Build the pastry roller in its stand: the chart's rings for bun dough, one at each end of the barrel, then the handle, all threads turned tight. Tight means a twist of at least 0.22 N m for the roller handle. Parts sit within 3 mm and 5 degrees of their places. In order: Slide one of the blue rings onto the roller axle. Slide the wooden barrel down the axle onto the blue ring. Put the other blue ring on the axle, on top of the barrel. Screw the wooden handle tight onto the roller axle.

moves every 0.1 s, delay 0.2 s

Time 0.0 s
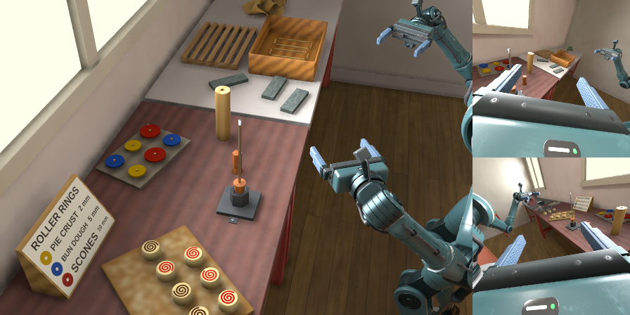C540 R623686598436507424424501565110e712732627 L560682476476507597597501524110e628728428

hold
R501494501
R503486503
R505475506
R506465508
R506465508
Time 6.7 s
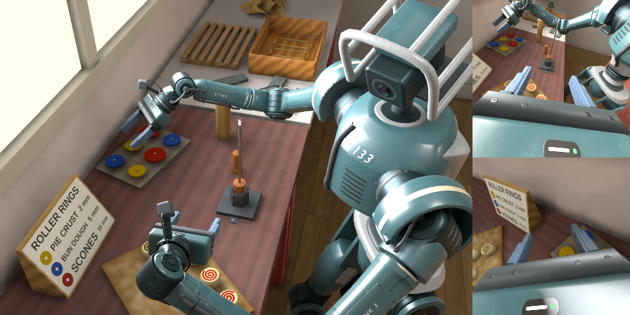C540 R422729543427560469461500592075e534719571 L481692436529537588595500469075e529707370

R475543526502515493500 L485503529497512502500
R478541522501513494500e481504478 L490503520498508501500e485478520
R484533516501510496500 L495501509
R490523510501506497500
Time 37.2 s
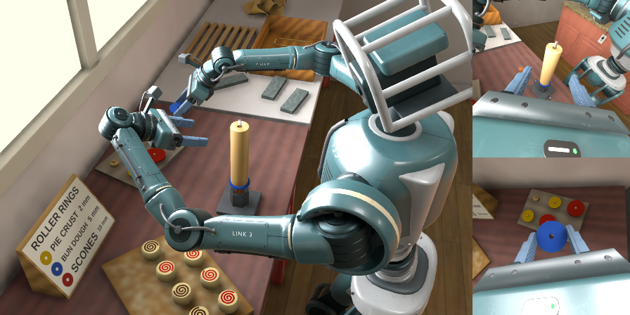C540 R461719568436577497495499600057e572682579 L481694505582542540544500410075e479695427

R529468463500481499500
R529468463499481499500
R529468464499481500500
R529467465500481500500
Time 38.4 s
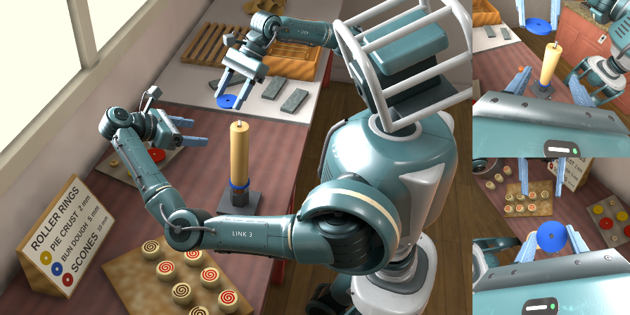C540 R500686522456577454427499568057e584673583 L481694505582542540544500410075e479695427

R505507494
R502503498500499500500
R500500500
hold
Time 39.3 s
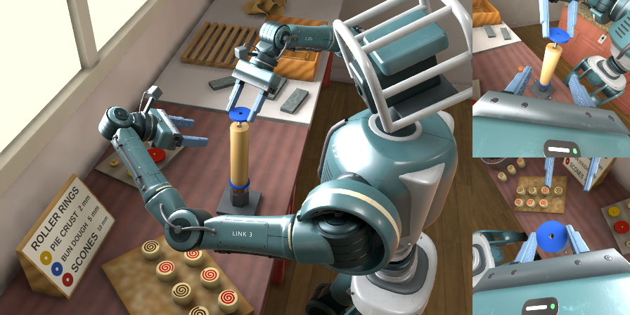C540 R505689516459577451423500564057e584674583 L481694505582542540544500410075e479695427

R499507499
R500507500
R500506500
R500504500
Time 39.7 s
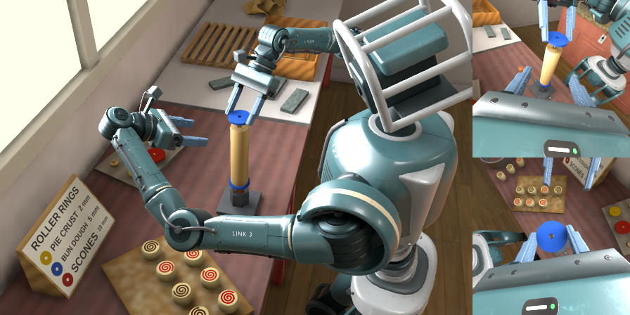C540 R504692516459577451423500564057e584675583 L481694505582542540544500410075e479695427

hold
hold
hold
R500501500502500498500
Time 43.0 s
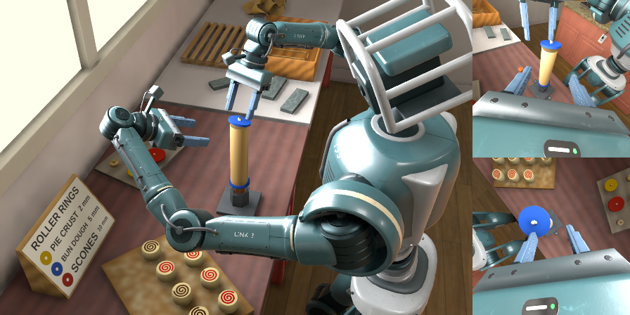C540 R504696529478593470423502564057e578670581 L482693503581542540544501410075e479695426

R497503505
R496499499502500504503
hold
R500498498
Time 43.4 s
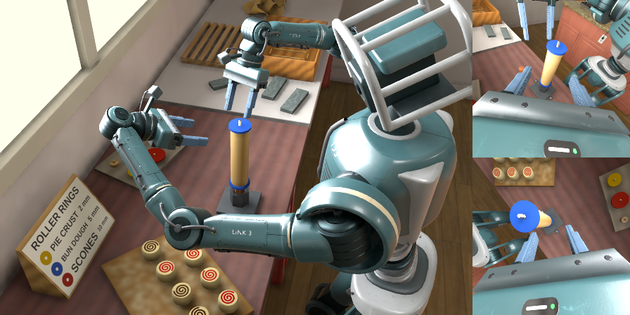C540 R503698531477592467424504565058e579672582 L481694506582542539543500410075e479695427

hold
hold
L500500499
R500499505502500499497
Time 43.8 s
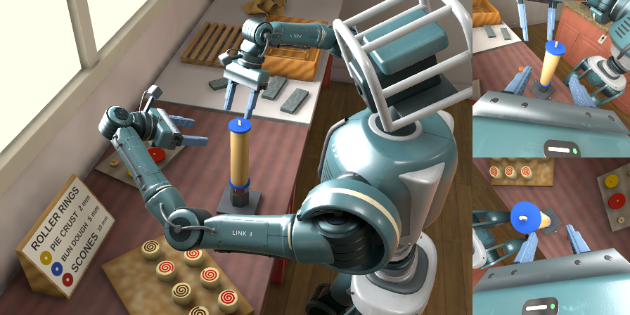C540 R503698530476592468424502565058e579671582 L481694505582542540544500410075e479695427

R500499516505500497500
R500507526509500494500
R501523532514500492500
R501538532516500490500
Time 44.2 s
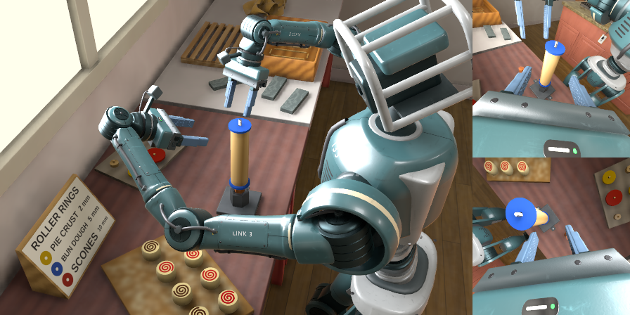C540 R503698536480595475424501565055e578670581 L481694505582542540544500410075e479695427

R502549528515501490500
R501554523512501491500e494510498
R501556519509500493500
R501554515507500495500
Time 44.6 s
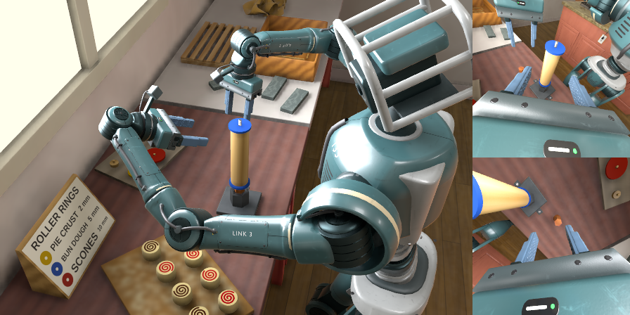C540 R504717548494600495424498565055e575673581 L481694505582542540544500410075e479695427

R500553511504500497500
R500544508502500499500
R500532505
R500518503
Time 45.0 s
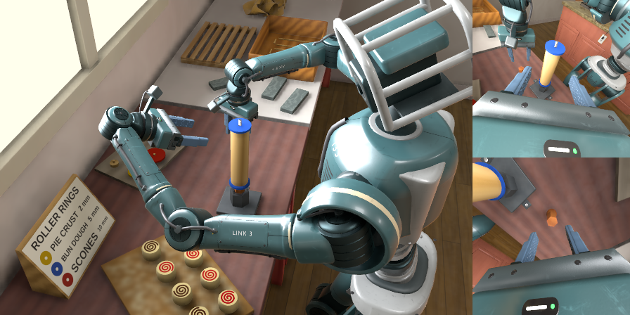C540 R504738553499600502424498565055e574681580 L481694505582542540544500410075e479695427

R500508501
hold
hold
hold
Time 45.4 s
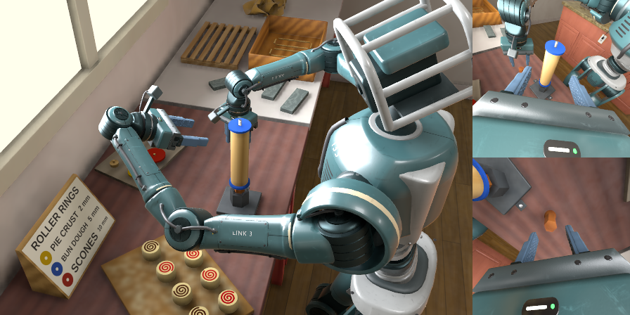C540 R504743554499600502424498565055e574683580 L481694505582542540544500410075e479695427

hold
R499499500
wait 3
R500506499500497500500
R500513499500495500487
R500521500500495500500
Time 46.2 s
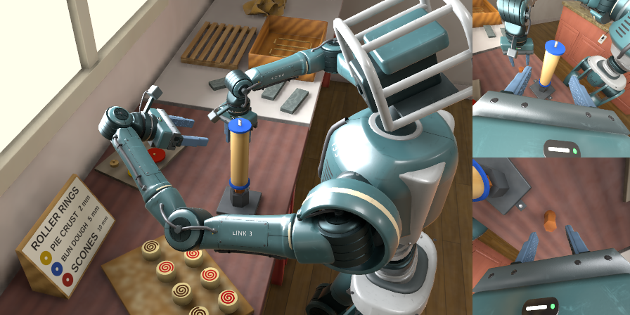C540 R504743554499600502424498565055e574683580 L481694505582542540544500410075e479695427

R500525501500496500500
R500523501
R500517500
R500509500
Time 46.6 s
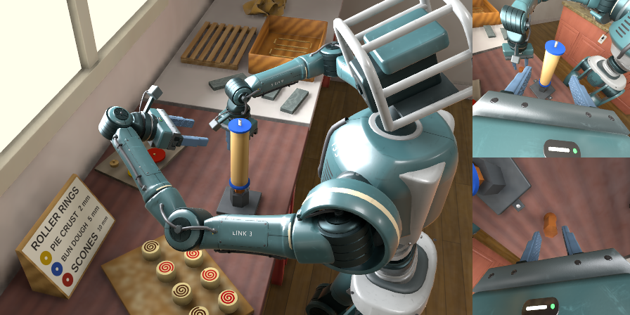C540 R504752554499600502420498560042e574686579 L481694505582542540544500410075e479695427

hold
R500501500
R500500500500500500472
hold
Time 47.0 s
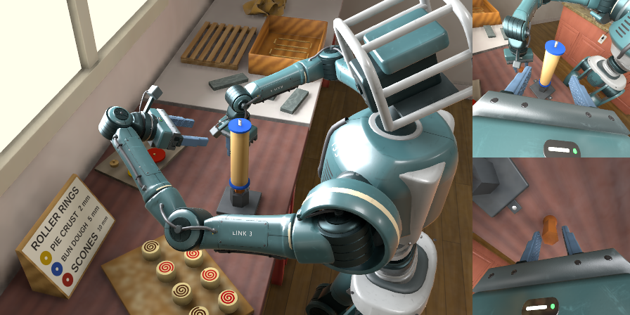C540 R504755554499600502420498560042e574687579 L481694505582542540544500410075e479695427

R500500499
hold
hold
hold
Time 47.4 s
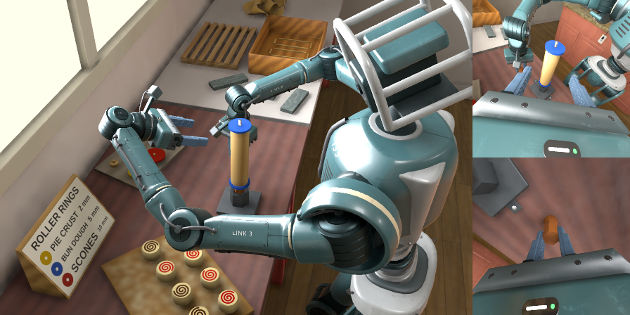C540 R504755554499600502420498560025e574687579 L481694505582542540544500410075e479695427

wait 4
R500501500
hold
hold
R500494500499500499500
R500486499498500498500
R500473499
R500462498
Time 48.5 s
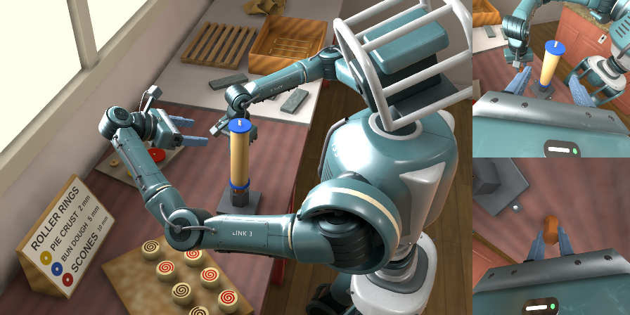C540 R504753554500600501420500560025e573687579 L481694505582542540544500410075e479695427

R500451497500499500500
R500446496500496500500e499477502
R500444494500487500500e498476501
R500444492500477500500e494476499
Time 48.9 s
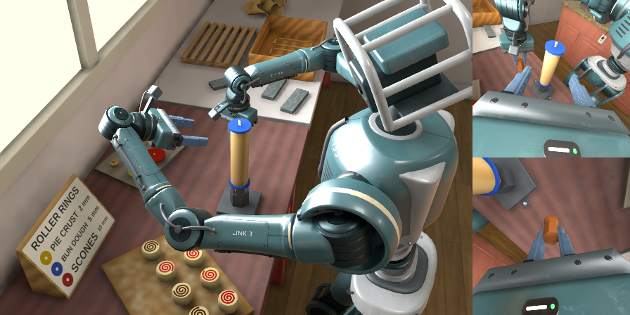C540 R504734552500600500418500558025e574679580 L481694505582542540544500410075e479695427

R500449490500465499500e492479497
R499453488500455499500e491480496
R500458487500450499500
R500460487499450500500
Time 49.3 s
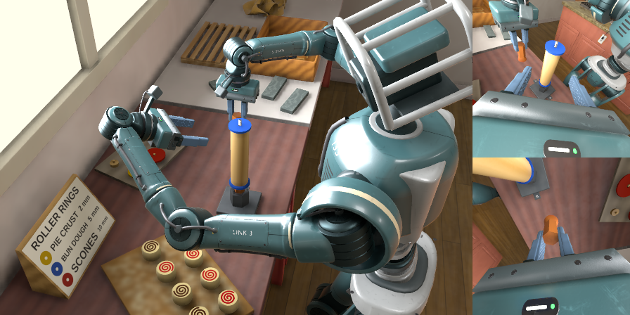C540 R504712548500600500401500513025e571670579 L481694505582542540544500410075e479695427

R500460487499449500500e493475494
R500461488500449500500e496466493
R500461488500449500500e498462491
R500461487500449499500e498464489
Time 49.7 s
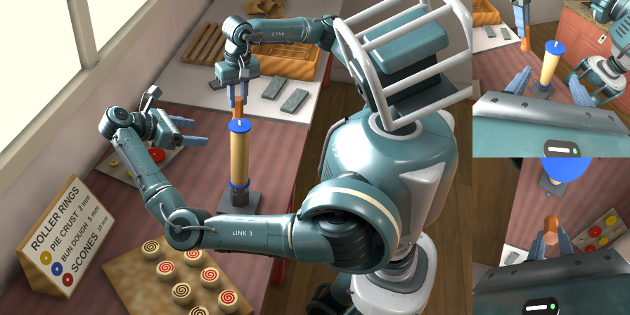C540 R504695543500600500417500444025e568660576 L481694505582542540544500410075e479695427

R500461488500449500500e497465487
R500462486500449500500e497470487
R501467480500449500500e492480487
R501474472500450500500e486488487
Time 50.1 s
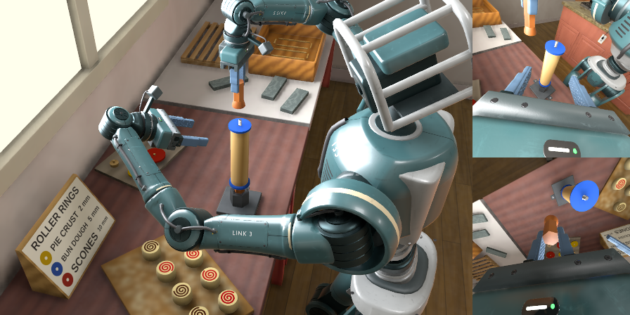C540 R504679537500600500477500403025e567645572 L481694505582542540544500410075e479695427

R501487462500458499500e483494487
R501499457500467499500e481497487
R501508466500478500500
R501510480499488500500
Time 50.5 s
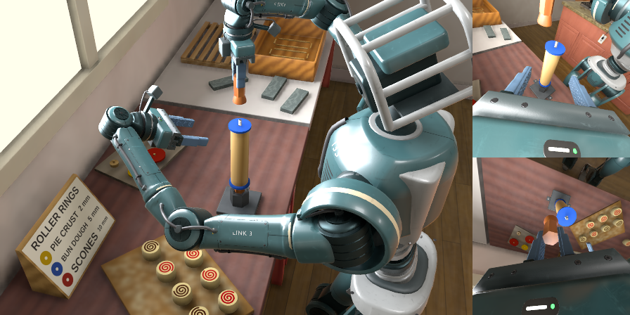C540 R505673523501600501537500407025e561642566 L481694505582542540544500410075e479695427

R501508491499495500500
hold
hold
hold
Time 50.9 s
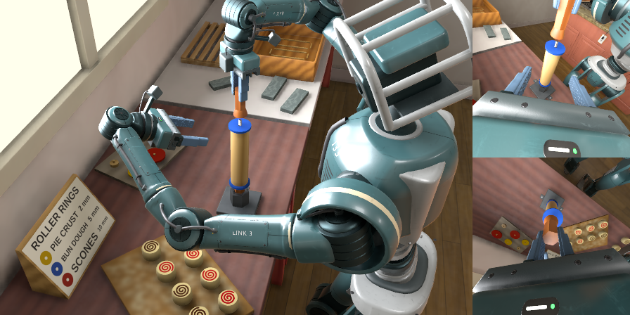C540 R505676517500600500548500412025e558643565 L481694505582542540544500410075e479695427

hold
hold
hold
R500499501
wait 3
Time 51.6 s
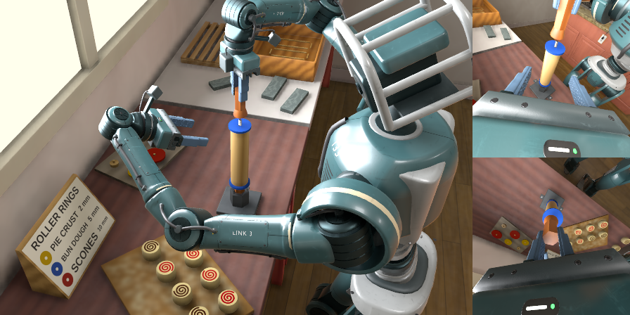C540 R505675518500600500548500412025e558643565 L481694505582542540544500410075e479695427

R499502498
R498504496
R498506496
R499506498
R500506499
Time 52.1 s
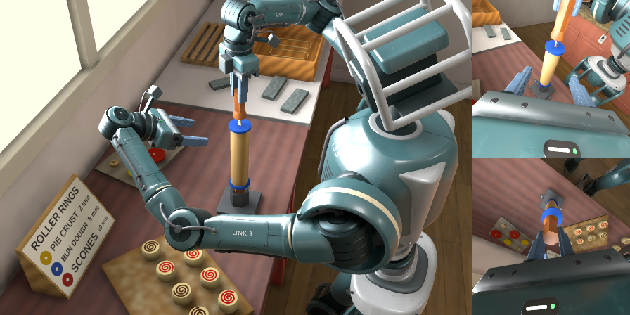C540 R504677516501600500548500412025e557643565 L481694505582542540544500410075e479695427

R500506500
R500506500
R500506500
R501506500
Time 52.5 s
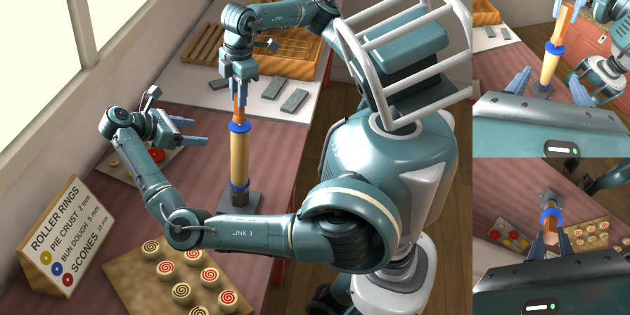C540 R504679516500600500548500412025e557645565 L481694505582542540544500410075e479695427

R501506500
R500504500
hold
hold
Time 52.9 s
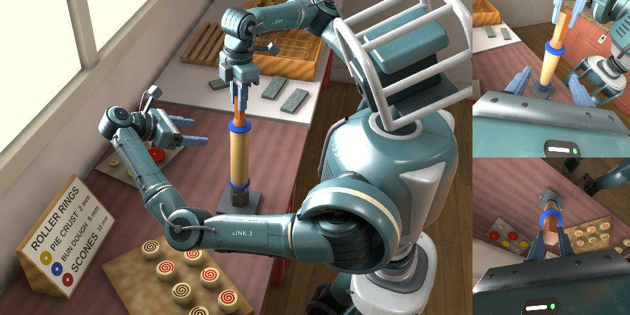C540 R505681516500600500548500412025e557646566 L481694505582542540544500410075e479695427

R500501500500523500500
R500501501500546500500e506490499
R500501501500557500500
R500501500500558500500
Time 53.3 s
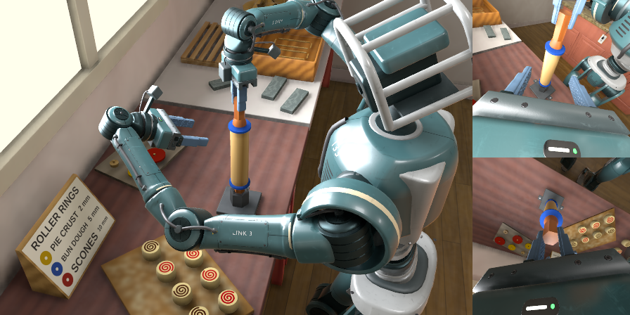C540 R504681516500600500518500402025e558644565 L481694505582542540544500410075e479695427

R500501500500558500500e505488497
R500501500500558500500
R500501500500558500500
R500501500500558500500e506488496
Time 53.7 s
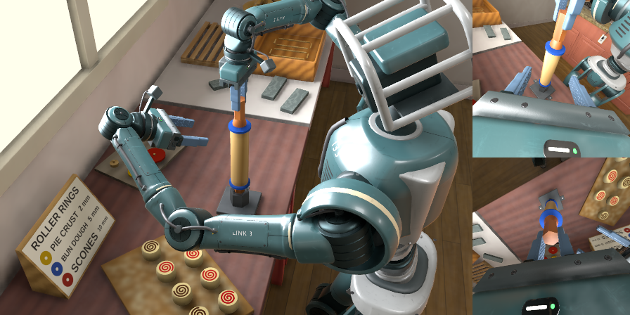C540 R505681516500600500439500421025e561639564 L481694505582542540544500410075e479695427

R499501500500558500500
R499501500500558501500
R500501500500558501500e507487495
R500501500500558501500
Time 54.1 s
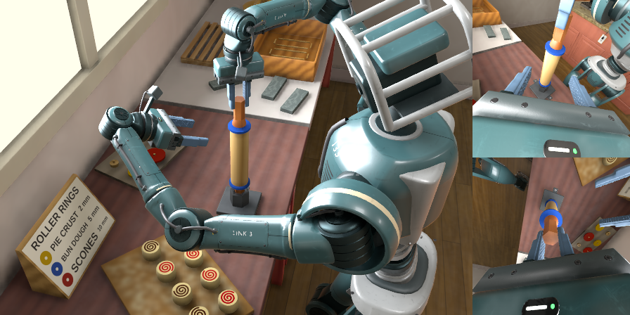C540 R505682516501600500400501493025e563634562 L481694505582542540544500410075e479695427

R499501499500558501500
R499501500500558501500e506486493
R499501500500558501500
R499501500500558501500
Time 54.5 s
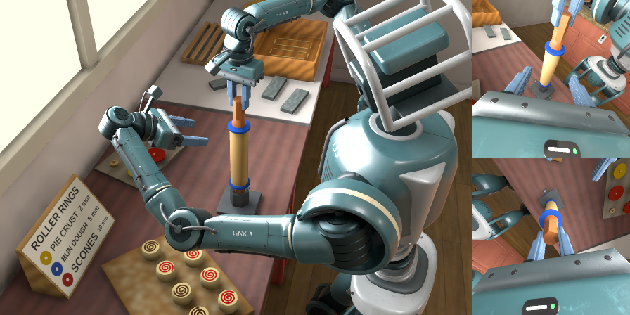C540 R505682516501600500428501569025e565628560 L481694505582542540544500410075e479695427

R499501500501558501500e507484489
R499501500501558501500
R499501500501558501500
R499501501501558501500e507484487
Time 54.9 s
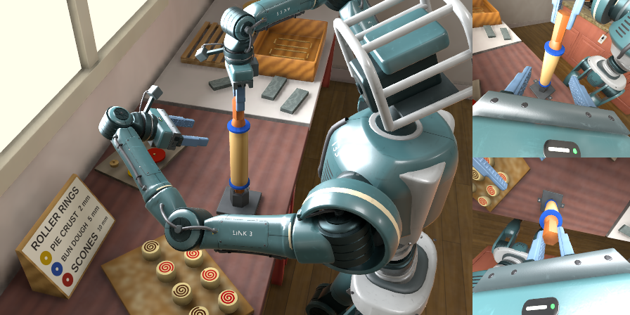C540 R505682516501600500503500600025e568622555 L481694505582542540544500410075e479695427

R499501501501558501500
R500501501501558501500
R500501500501558501500e504493493
R499501500501558501500e501499498
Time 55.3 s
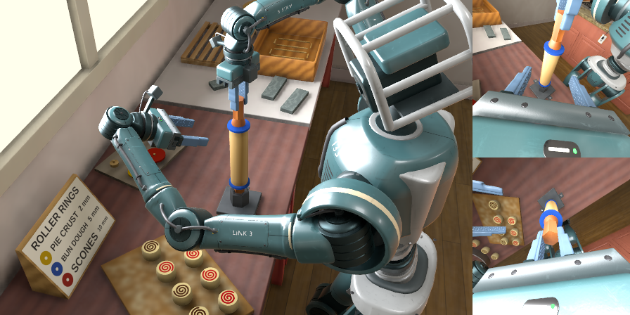C540 R505682516501600499576500565025e570616550 L481694505582542540544500410075e479695427

R499501501501558500500e499501501
R499501501501558500500e499501501
R500501501501558500500e501498498
R500501500501554500500
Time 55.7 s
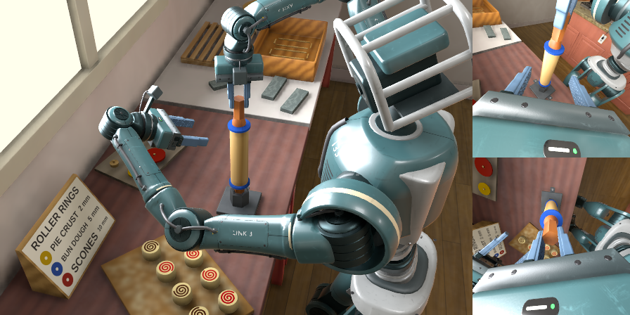C540 R504682516501600499599499487025e570616550 L481694505582542540544500410075e479695427

R500501500501535500500
R500501500501514500500
hold
hold
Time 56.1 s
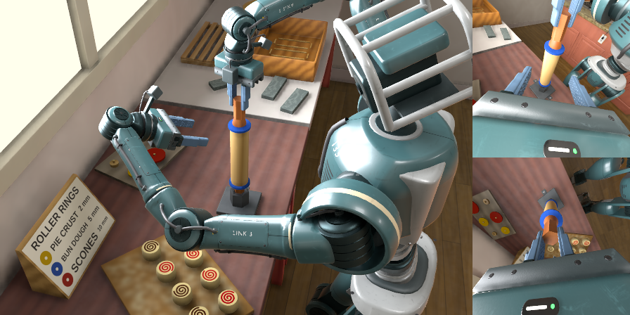C540 R504682516500600499579499439025e571614547 L481694505582542540544500410075e479695427

R500501501501499500513
hold
hold
hold
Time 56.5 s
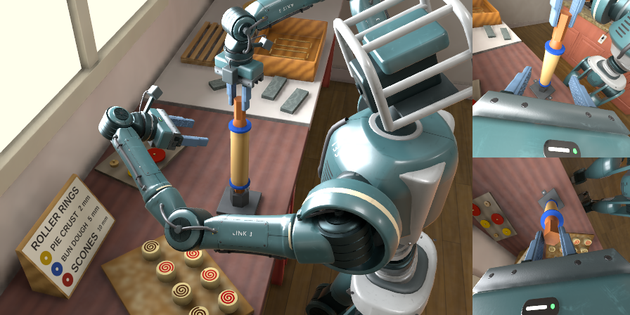C540 R504682516500600500579500439038e571614547 L481694505582542540544500410075e479695427

R500499499500496500505
R500500499500478500500
R500500500500457500500
R500501501499446500500
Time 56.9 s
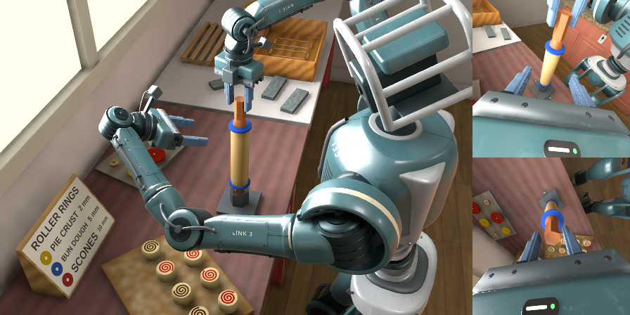C540 R504682516500600500586500449043e571614548 L481694505582542540544500410075e479695427

R500500500499444500500
R500500500500445500500
R500500500500445500500
R500500499500444500500e494513509
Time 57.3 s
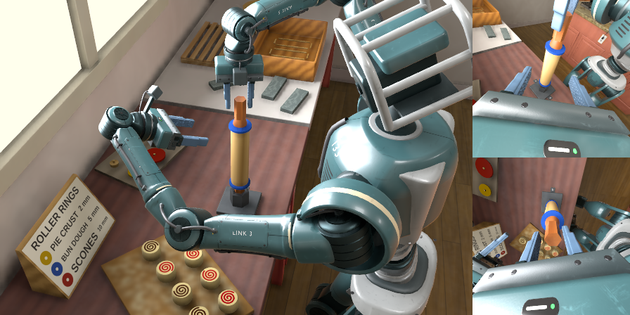C540 R504682516500600500597500525043e569621555 L481694505582542540544500410075e479695427

R499500500500444500500
R500500500500444500500
R500501500500445500500
R500501500500444500500e494512507
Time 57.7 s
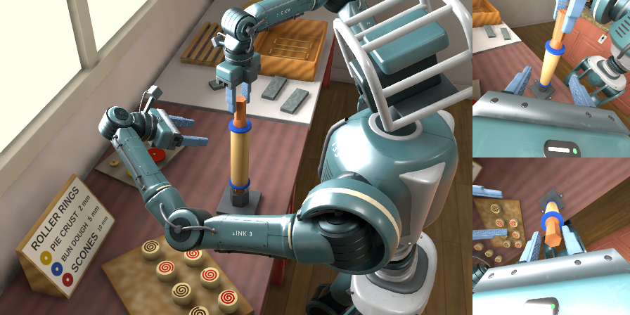C540 R504682516500600500549500587043e566627559 L481694505582542540544500410075e479695427

R500500500500444500500
R500500499500444499500
R500500499500445499500
R500500500499444500500e495511504
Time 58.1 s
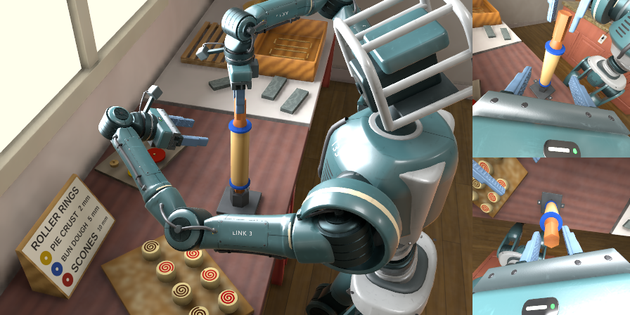C540 R505682516500600500471500596043e563633562 L481694505582542540544500410075e479695427

R500500500499444500500
R500500500500445500500
R500500500500444500500
R500500500500444500500e495510503
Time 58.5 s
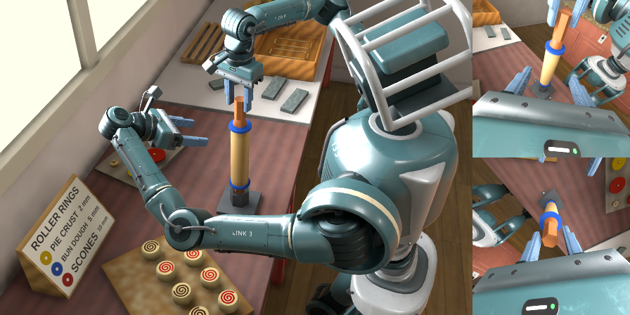C540 R504682516500600500411500545043e561638564 L481694505582542540544500410075e479695427

R500500500500444500500
R500500500500445500500
R500501500500444499500
R500500500500444499500e496509501
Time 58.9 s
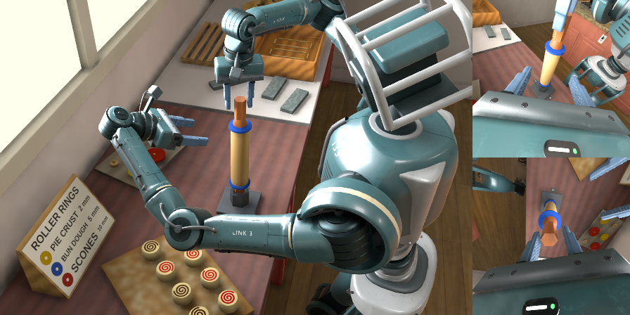C540 R504682516500600500406500467043e559643565 L481694505582542540544500410075e479695427

R500500499499445500500e498504500
R500500500499445500500e501499500
R500500500500448500500
R500500500500466500500
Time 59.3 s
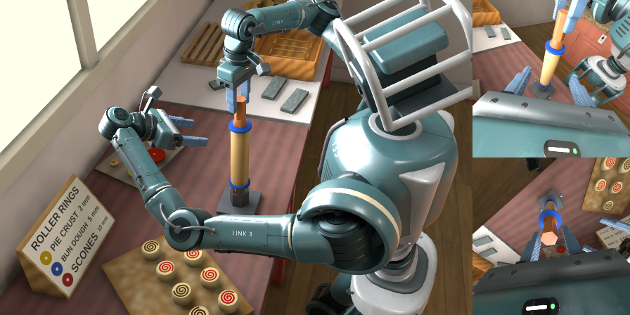C540 R504682516500600499458500409043e558645566 L481694505582542540544500410075e479695427

R500500500500486500500
hold
R500500500
hold
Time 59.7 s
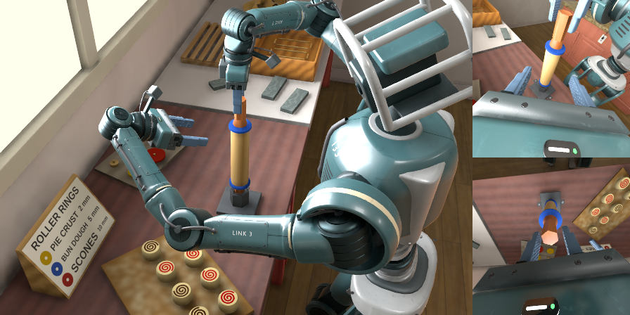C540 R504682516500600500488500401043e557646566 L481694505582542540544500410075e479695427

hold
hold
R500500499
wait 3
R500500500500500500471
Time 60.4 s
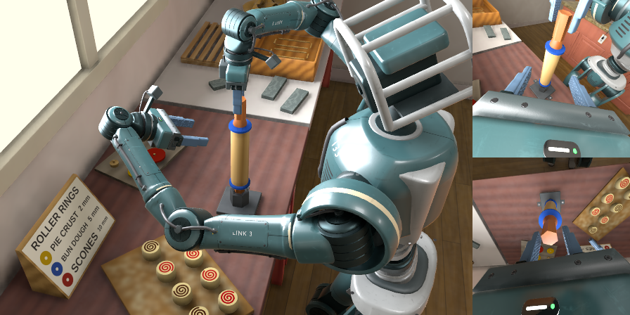C540 R504682516500600500487500401043e557646566 L481694505582542540544500410075e479695427

hold
hold
hold
hold
hold
